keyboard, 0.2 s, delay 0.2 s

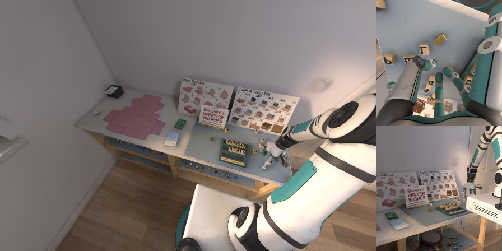R 500 743 346, 2 100 4, -56 -3 83, 18, tips 0 -17 146, 112 -37 129, 10 13 146, -10 14 146, -109 -36 132. Base. Camera 828, 0 78 62, 100 0 0

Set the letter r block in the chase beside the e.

> d23 f3 w3 k1 q8 z12 thumb 0 -10 2 index 3 0 -3 middle 5 7 1 ring -5 6 1 little -1 0 -1
